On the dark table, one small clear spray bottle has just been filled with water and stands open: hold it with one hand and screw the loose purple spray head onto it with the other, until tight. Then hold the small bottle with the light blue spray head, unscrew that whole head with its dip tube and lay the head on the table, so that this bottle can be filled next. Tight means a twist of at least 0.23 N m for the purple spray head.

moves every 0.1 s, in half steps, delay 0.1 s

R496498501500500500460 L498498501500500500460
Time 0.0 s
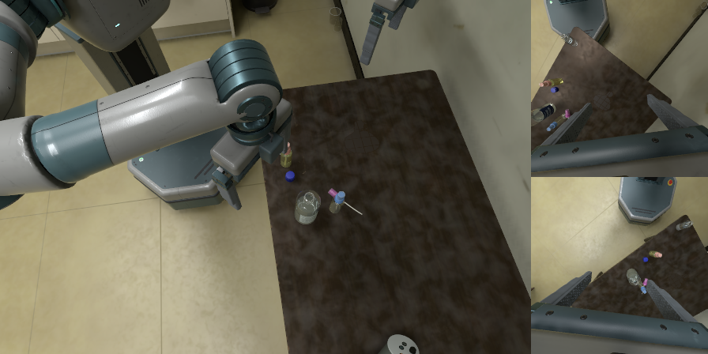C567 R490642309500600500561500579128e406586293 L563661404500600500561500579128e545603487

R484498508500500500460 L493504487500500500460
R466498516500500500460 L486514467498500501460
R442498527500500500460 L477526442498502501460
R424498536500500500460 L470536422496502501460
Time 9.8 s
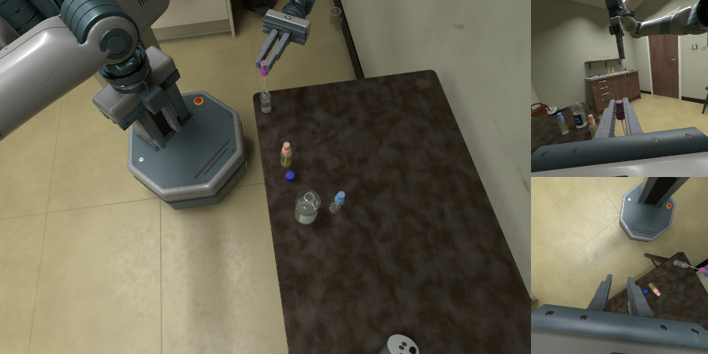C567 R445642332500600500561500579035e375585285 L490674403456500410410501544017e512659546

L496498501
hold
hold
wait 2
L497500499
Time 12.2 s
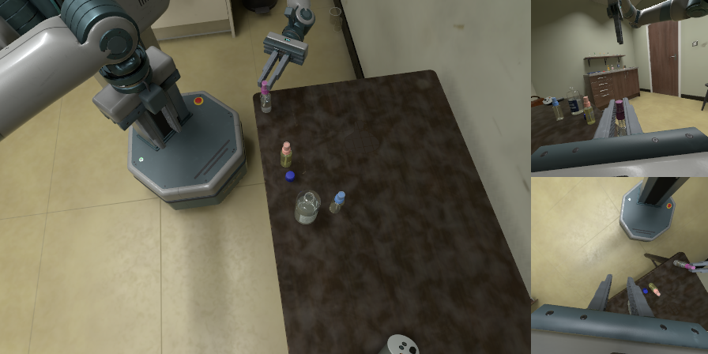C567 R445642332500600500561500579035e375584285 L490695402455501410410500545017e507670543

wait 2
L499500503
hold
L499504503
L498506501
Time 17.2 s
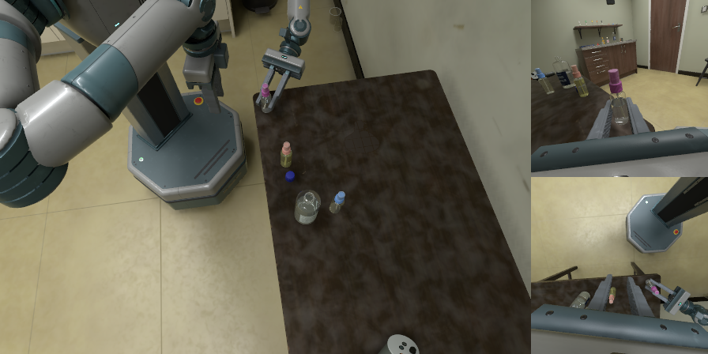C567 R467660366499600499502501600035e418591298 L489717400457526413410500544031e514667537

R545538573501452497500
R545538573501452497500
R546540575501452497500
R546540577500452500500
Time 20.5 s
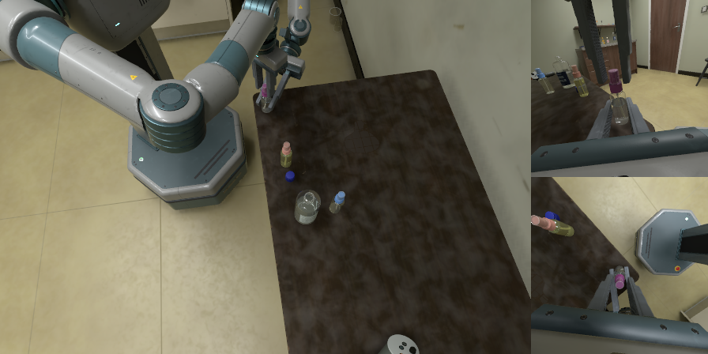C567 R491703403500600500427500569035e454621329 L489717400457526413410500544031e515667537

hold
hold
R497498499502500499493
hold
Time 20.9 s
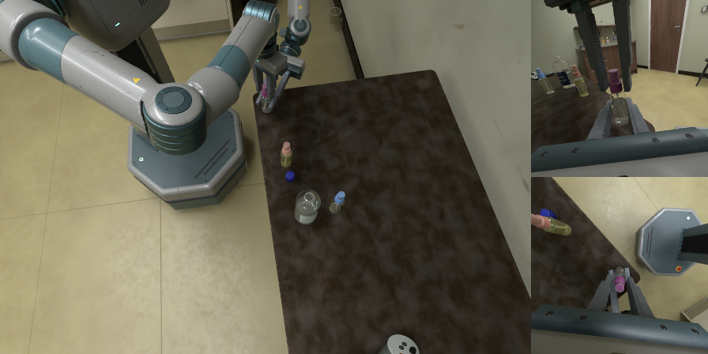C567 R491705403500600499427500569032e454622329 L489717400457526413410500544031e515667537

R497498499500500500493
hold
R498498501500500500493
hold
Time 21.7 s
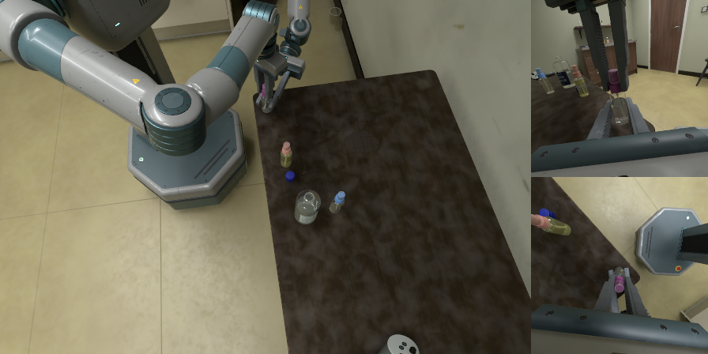C567 R491705403500600500428500570023e454622329 L489717400457526413410500544031e514667537

R497500499500626500500
R499500498500634500500
R499500498500638500500
R499500498500638500500
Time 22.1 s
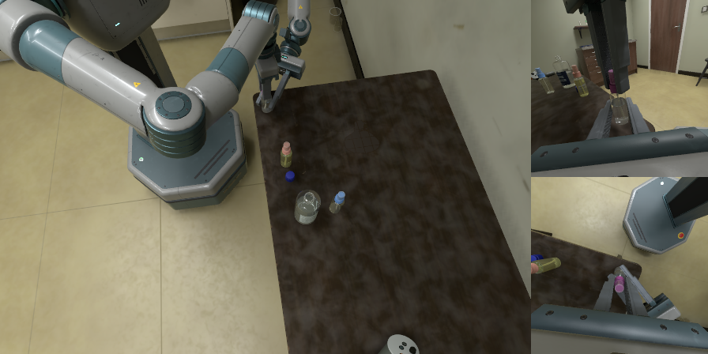C567 R491705404500600500492500600023e453625328 L489717400457526413410500544031e515667536

R499500498498638501500
R499500496498638501500
R499500496500638500500
R499500496499640498500
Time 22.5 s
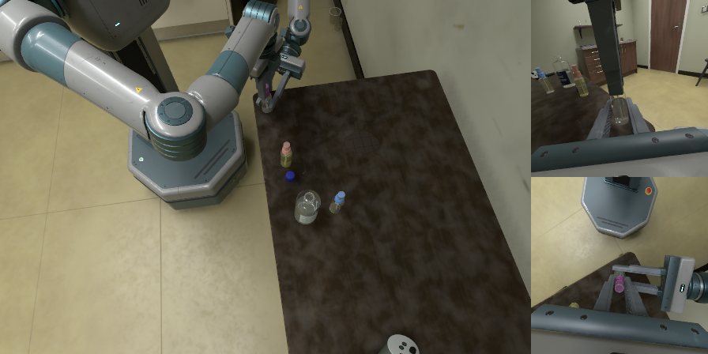C567 R491705404500600500568500573023e453629328 L489717400457526414410499544031e515667536

R496500495500640500500
R498500494498640501500
R496500495498638501500
R496500495498638501500
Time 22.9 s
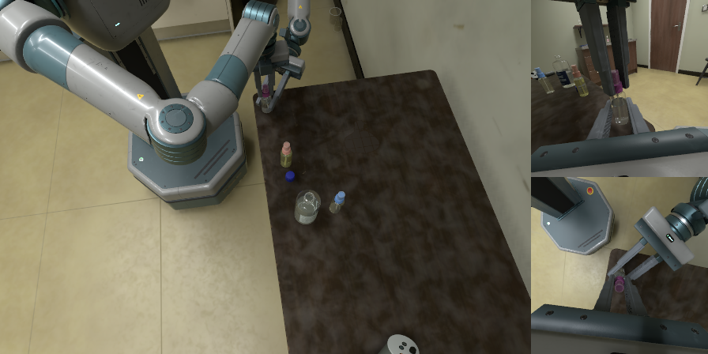C567 R491705404500600500600500498023e452633329 L489717400457527414410500544031e515667536

R496500495500638500500
R496500495500638500500
R496500495500638500500
R495500498500638500500
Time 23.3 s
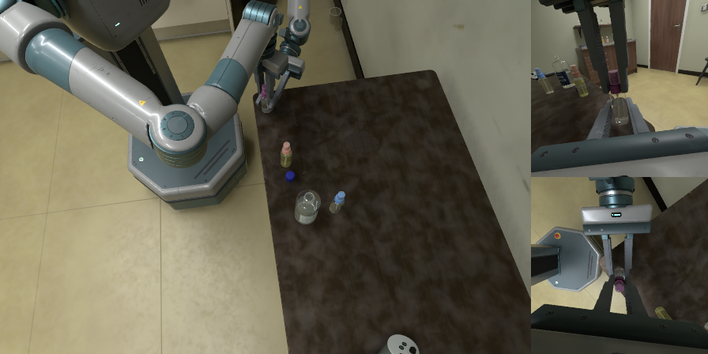C567 R491705404500600500566500425023e451638329 L489717399457527414410500545031e515667536

R495500498500640500500
R495500498500640500500
R495500498500638500500
R495500498500638500500
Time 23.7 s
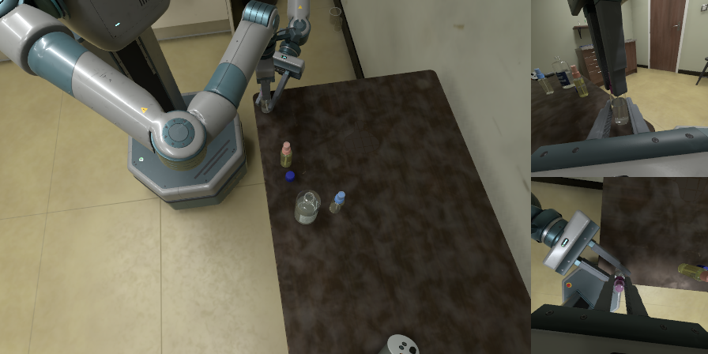C567 R491705403501600500488500401023e449644330 L489717400457526414411501545031e515667536

R496500499500638500500
R496500499500638500500
R496500499500638500500
R496500499500630500500
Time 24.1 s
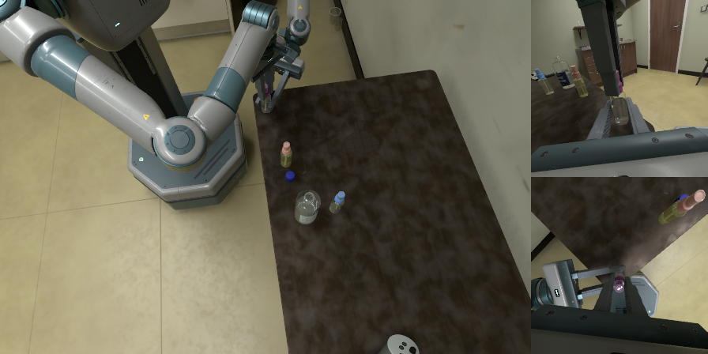C567 R491706403500600500418500442023e448651332 L489717400457526413411500545031e514667537

R496498499500592500500
R498498501500548500500
R498498501
hold
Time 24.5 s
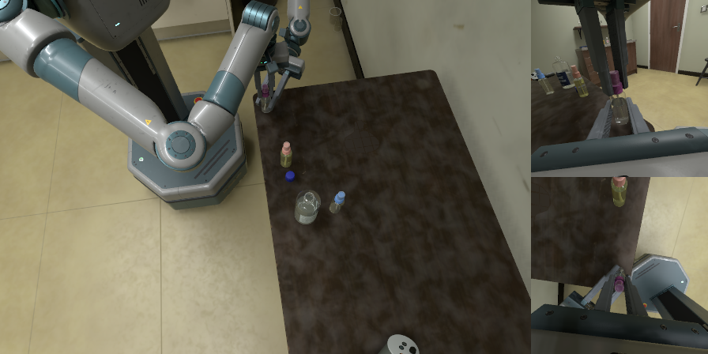C567 R491706403500600500401500489023e447655333 L489717400457526413410500545031e514667537

hold
hold
R496498501500500500512
hold
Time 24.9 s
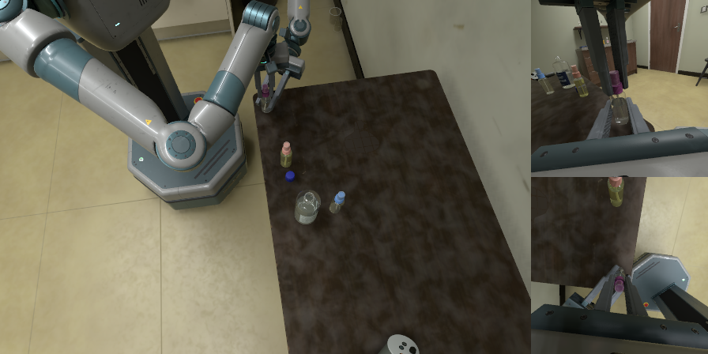C567 R491706403500600500401500490023e447655333 L489717400457526413410500545031e514667537

hold
hold
R497498499500478500500e509464488
R499498498500440500500e512444481
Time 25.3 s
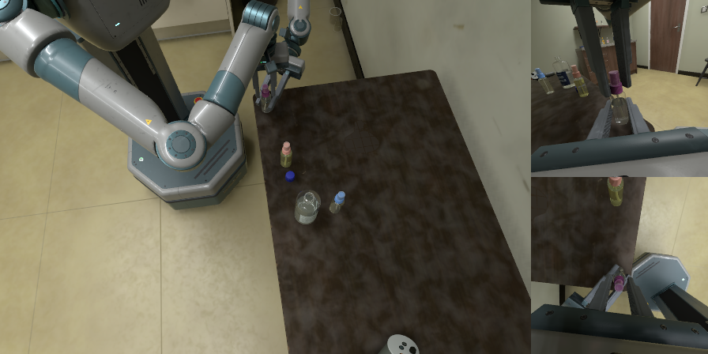C567 R491706404500600500401500489035e448654333 L489717400457526413410500544031e514667537

R499498498500406500500
R497498499502390499500
R497498499502384499500
R497498499502382499500
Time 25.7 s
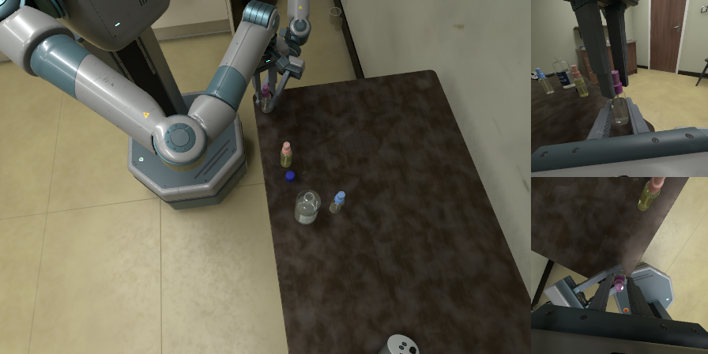C567 R491706403500600500420500439035e449645330 L489717400457526413410500544031e514667537

R497498499500382500500
R498498501500382500500
R498498501500382500500
R498498501500380500500
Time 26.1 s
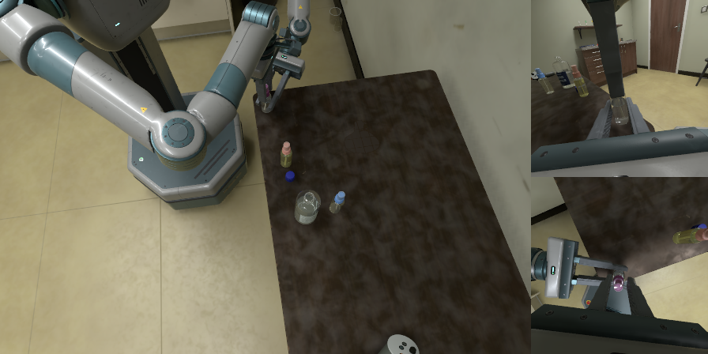C567 R491706403500600500480500402035e450640329 L489717400457526413410500544031e514667537

R497498499500380500500
R497498499500382500500
R497498499501382502500
R498498501501382502500
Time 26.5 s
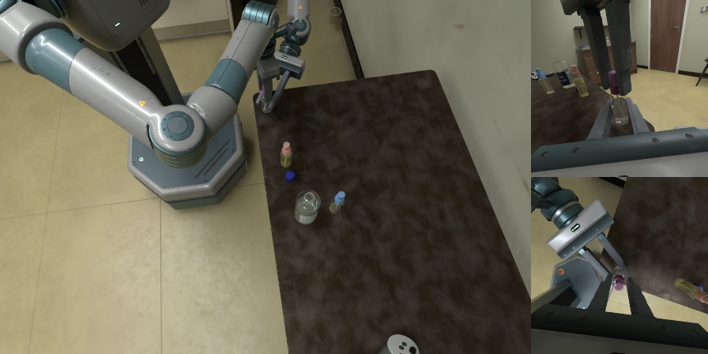C567 R491706403500600499549499413035e451635329 L489717400457526413410500544031e514667537

R498498501500402500500
R498498501502440499500
hold
hold
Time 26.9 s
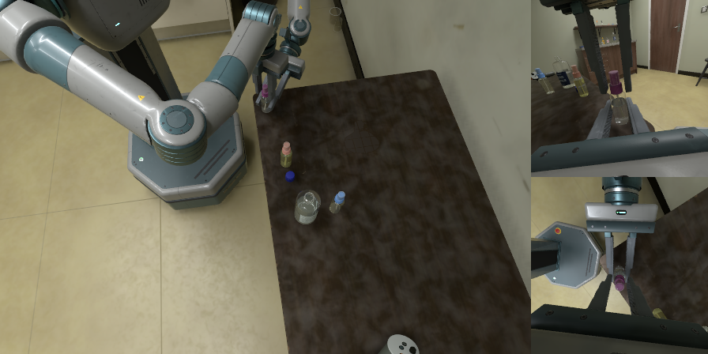C567 R491706403500600500586500449035e452633328 L489717400457526413410500544031e514667537

R497498499500500500493
hold
R498498501500502500493
hold
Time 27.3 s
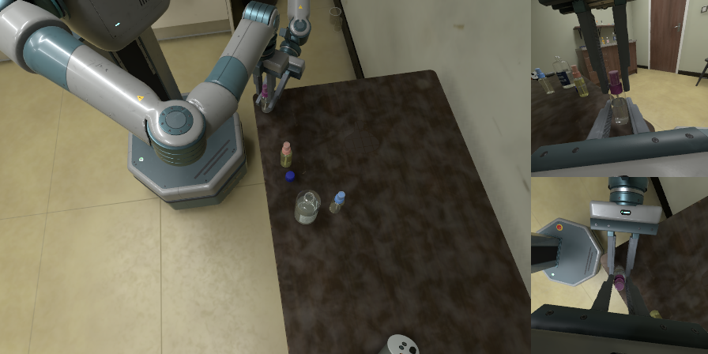C567 R491706403500600500587500450023e452633328 L489717400457526413410500544031e515667537

R498498501500500500493
hold
R497498499500520500500
R497500499500560500500
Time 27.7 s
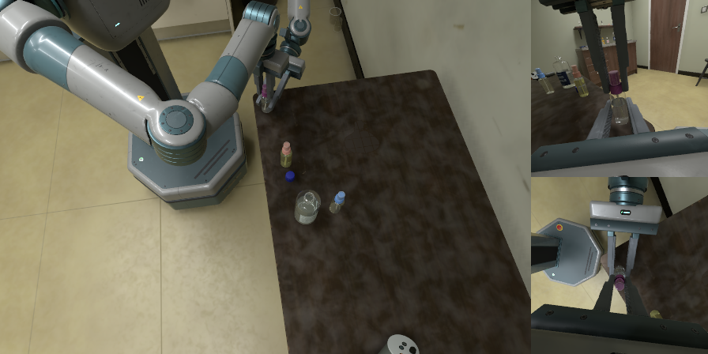C567 R491706403500600500586500449023e452633328 L489717400457526413410500544031e514667537

R497500499500594500500
R497500499499612498500
R497500499499616498500
R499500498499618498500
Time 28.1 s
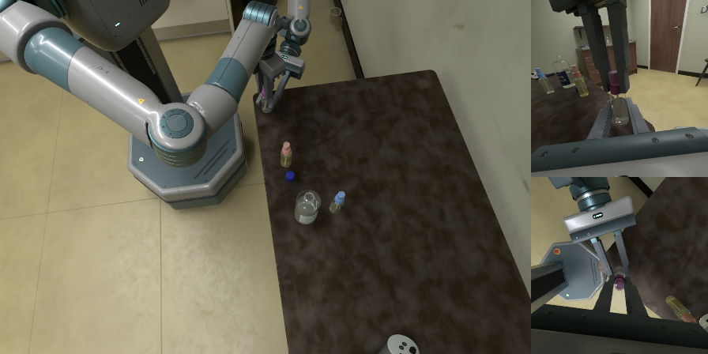C567 R491706403500600500548500412023e451637328 L489717400457526413410500544031e515667537

R499500498500620500500
R499500498500620500500
R499500498500620500500
R499500498498618501500
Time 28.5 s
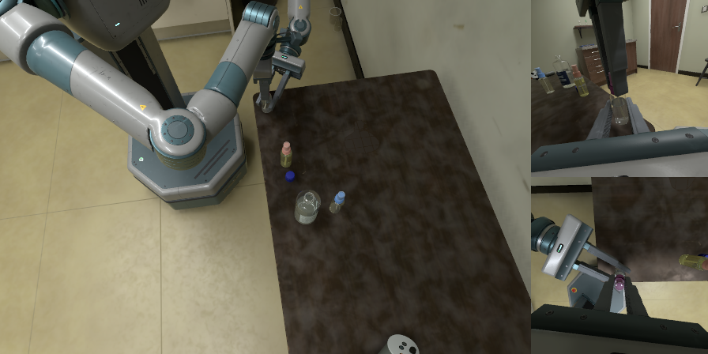C567 R491706404500600500478500402023e450642329 L489717400457526414410499544031e515667536

R499500496498618501500
R499500496498618501500
R499500496497612499500
R499500496497598499500
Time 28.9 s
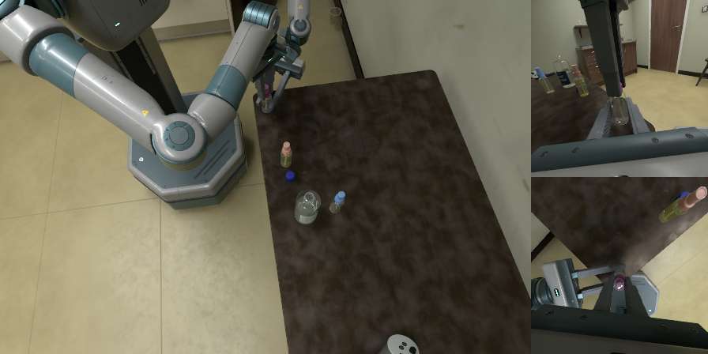C567 R491706404500600500420500440023e449647330 L489717400457526414410499544031e515667536

R497500497498580501500
R496500495500564500500
R496500495500544500500
R497500497498526501500
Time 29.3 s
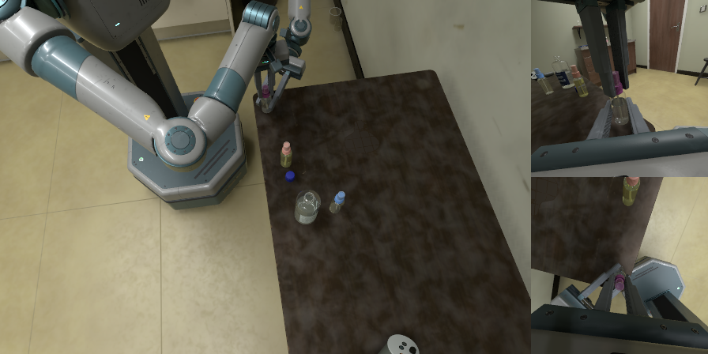C567 R491706404500600501402500482023e448651331 L489717400456526414411500545031e515667536

R497500497498512501504
hold
hold
hold
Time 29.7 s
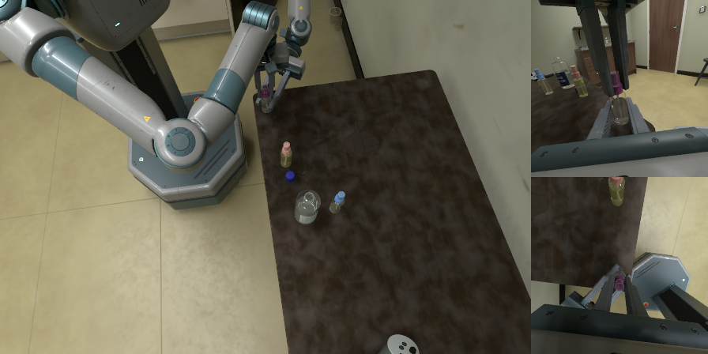C567 R491706404500600500401500489023e448651331 L489717400456526414411500545031e515667536

hold
R497500499500516500500
R497500499500530500500
R497500499500528500500
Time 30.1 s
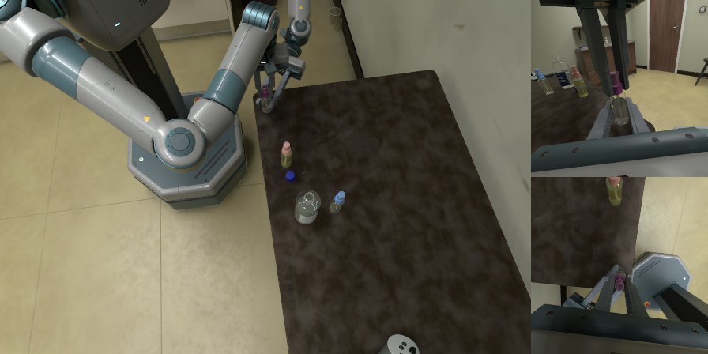C567 R491706403500600500400500496023e448652331 L489717400456526414411500545031e515667536

hold
hold
hold
hold
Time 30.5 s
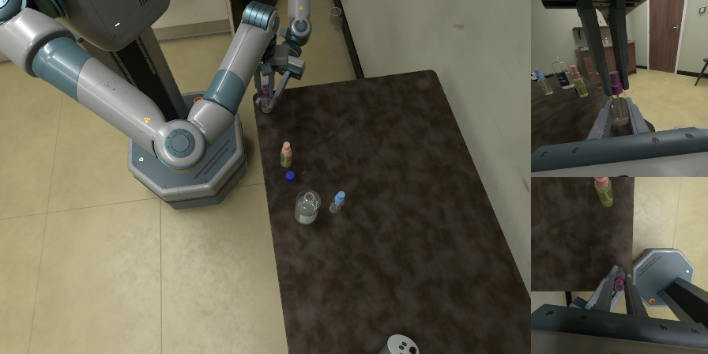C567 R491706403500600500400500502023e448652332 L489717400456525414411500545031e515668536

R497500499500504500512 L500500500500498500516
hold
hold
L497496499
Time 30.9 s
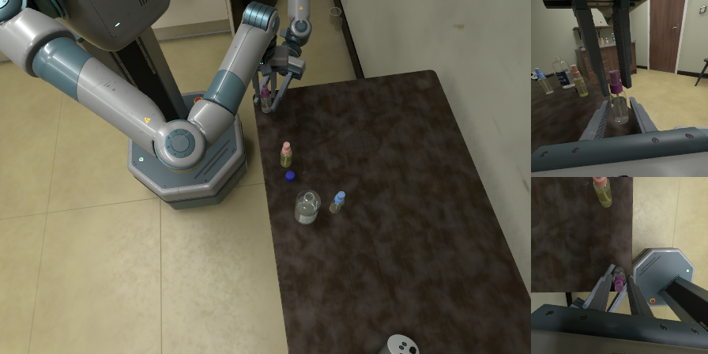C567 R491706403500600500400500504035e448652332 L489717400457525414411500545047e514668537

R498484501 L502494512
R498460501e514462497 L513488531
R498434501e522426490 L526482555
R498416501e525404487 L536476572
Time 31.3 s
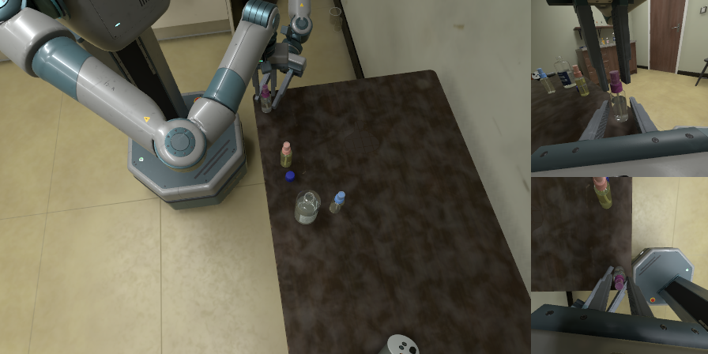C567 R491701403500600500400500504035e449647331 L491716404457526413411500545047e513665540

R496412499e522392486 L550472558500496500500
R496414499e518406491 L564472520500492500500
R502432489 L571478466500488500500
R514460467 L567486421500484500500
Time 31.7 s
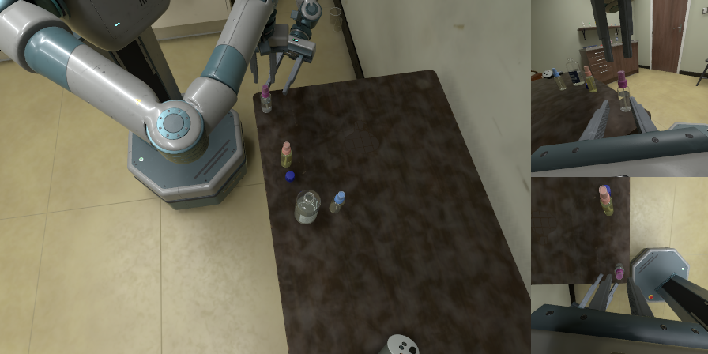C567 R491687403500600500400500504035e452631328 L502711410460526412409500541047e513659545

R529482443 L560492394500482500500
R537494425 L554494383499480498500
R546496414 L553496381499478498500
R551496403 L554496383501476497500
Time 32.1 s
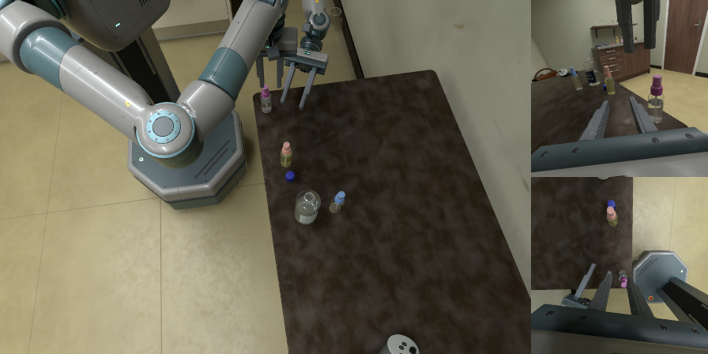C567 R498685392500600500400500504035e449628323 L513711390470525408405500531047e519666532

R554496396 L557496384502476499500
R557496391 L557494384500476500500
R557496391 L556494382500476500500
R557496393 L554496383500476500500
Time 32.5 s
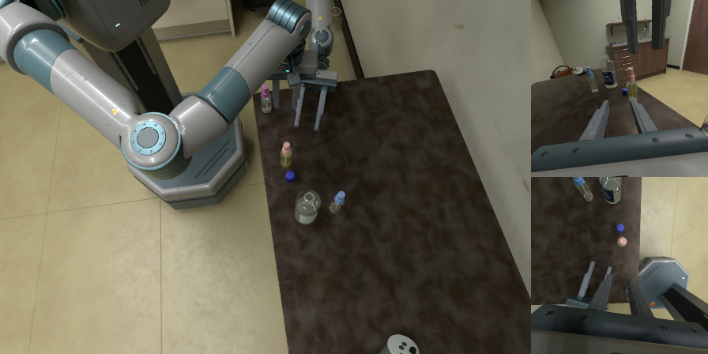C567 R508684373499600501400499504035e444626317 L523710370483525405402500517047e525669515

R557496393 L555496385501476497500
R557496391 L555496385501478497500
R557496391 L550498385502480499500
R557496391 L542502385502482499500
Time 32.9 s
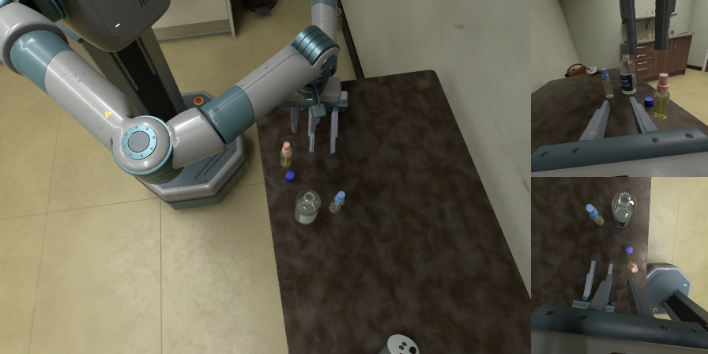C567 R518684354499600501400499504035e443624315 L533710350495525403400500505047e531667496

R557496393 L532508393502486499500
R557496393 L521512403502490499500
R556500395 L510514420
R553506398 L503512437
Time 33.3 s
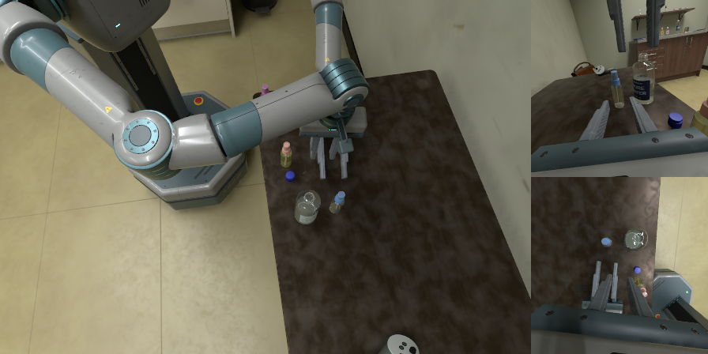C567 R529684335499600501400499504035e446622318 L537712332501526403400500499047e532667478

R548518409 L500510458
R540528422 L498504475
R529538445
R516542467
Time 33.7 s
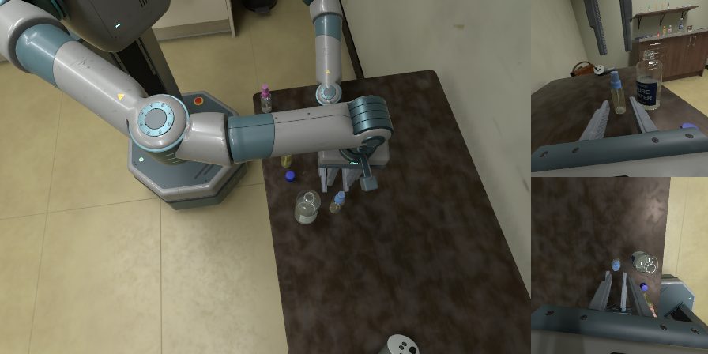C567 R537688321499600501400499504035e452621325 L538714326502526403400500498047e530669472

R507536485497522497500
R502522495497566499500
R499508498497604499500
R496500501498624501500
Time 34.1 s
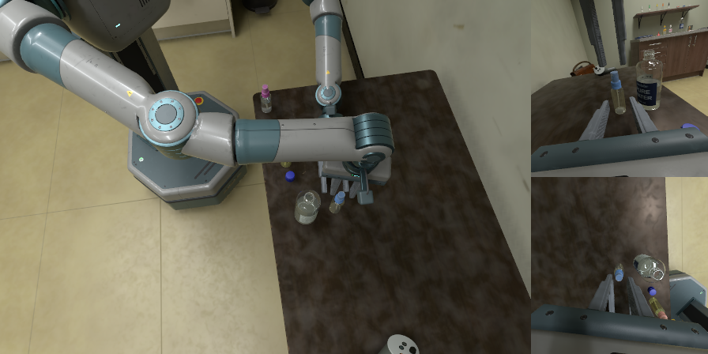C567 R538693319500600500406500535035e453624328 L538714326502526404400500498047e531668472

R496498501500628500500
R496498501500622500500 L497498499
R496498501500600500500
R496498501500568500500 L497498499
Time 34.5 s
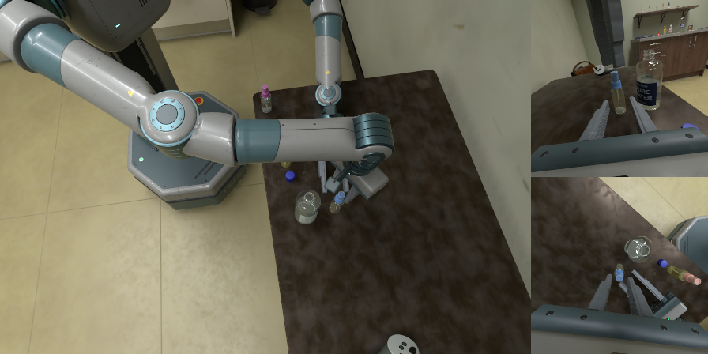C567 R538693319500600500453500588035e453624328 L538714326502526404400500498047e530669472

R496498501500536500500
hold
hold
hold
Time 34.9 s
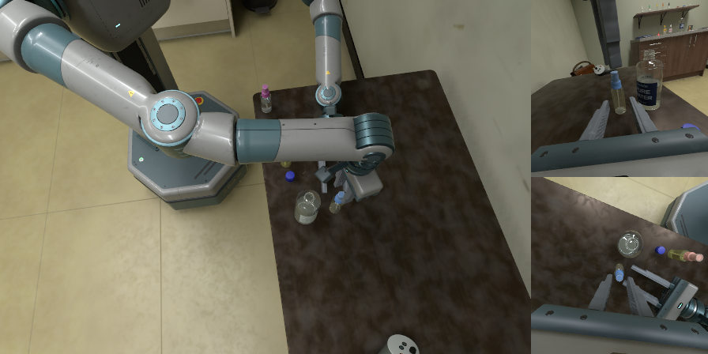C567 R538693319500600500467500594035e453624328 L538714326502526404400500498047e530669472

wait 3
R492496503e502510506
hold
hold
R494498500500502500500
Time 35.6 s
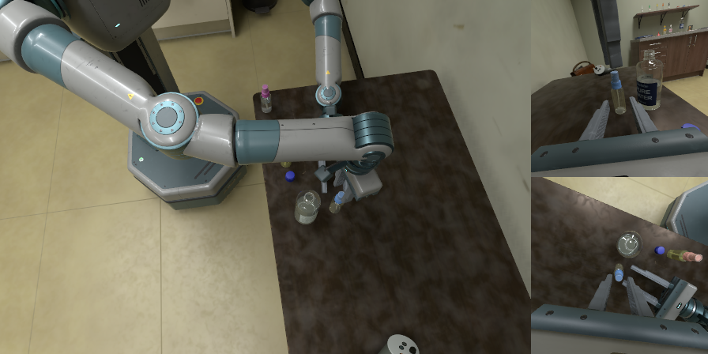C567 R538693319500600500467500594035e453625328 L538714326502526404400500498047e530669472

hold
R496498501
hold
R496508501 L499500490
R498526501 L501506472
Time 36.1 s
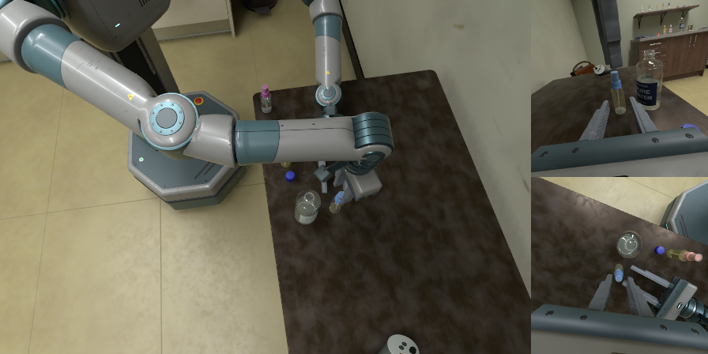C567 R538693319500600500468500595035e453626328 L538714326502526404400500498047e530669472

R498544501 L500510458
R498554501 L500512451
R498552501 L499510456
R496546501 L498508465
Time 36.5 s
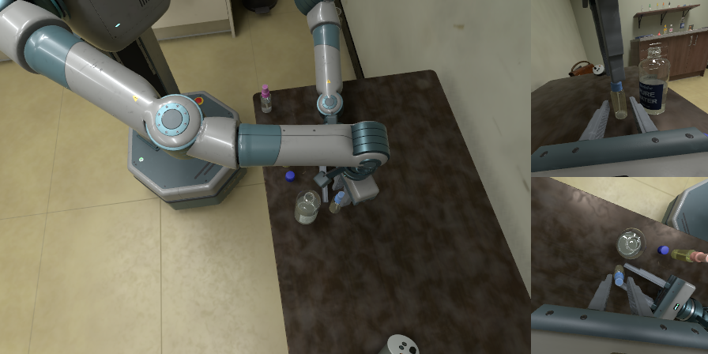C567 R538702319500600500468500595035e454630330 L538716318502526403400500498047e527672464

R496532501 L498504475
hold
R496504499
hold
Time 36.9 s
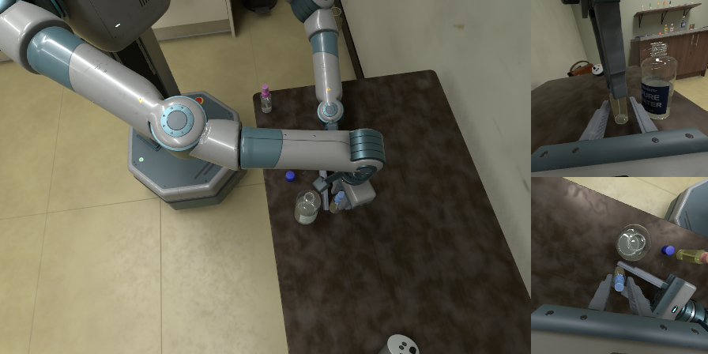C567 R538706319500600500468500595035e454632331 L538717315502526404400500498047e526673461

R496498501499500498492 L497498499499500498492
hold
R494498502500500500492
L496496501500500500492
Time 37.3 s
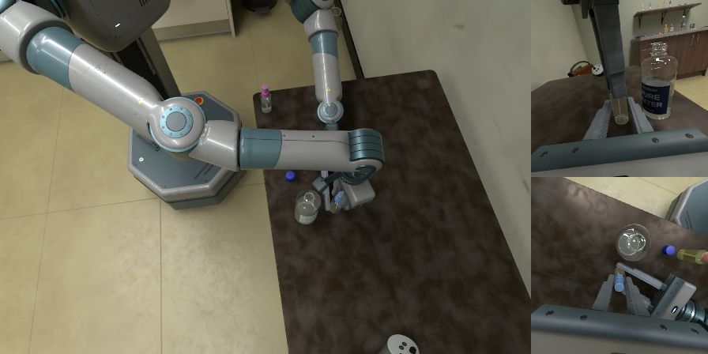C567 R538706319500600500468500595022e453632331 L538717315502526403400501498039e525673460

R494498502500500500492
L498496501500500500492
hold
L498496501500500500492
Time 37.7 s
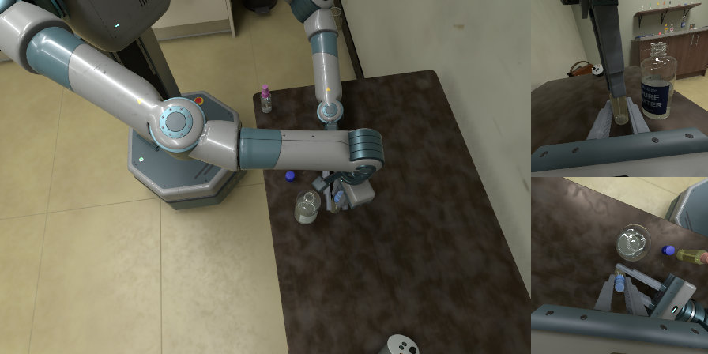C567 R538706319500600500468500595022e453632331 L538717315502526403400500498032e525673460

hold
R496498501
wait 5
L498494501
hold
hold
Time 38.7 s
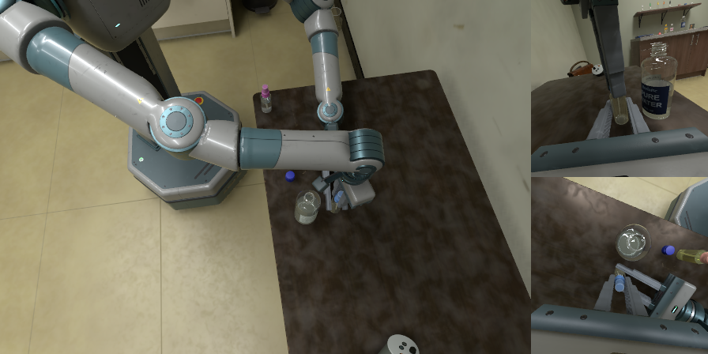C567 R538706319500600500468500595022e454632331 L538717315502526404400500498032e526673460

hold
R496500499500454500500
R496498499500406500500
R494498500500372500500
R494498502499362498500
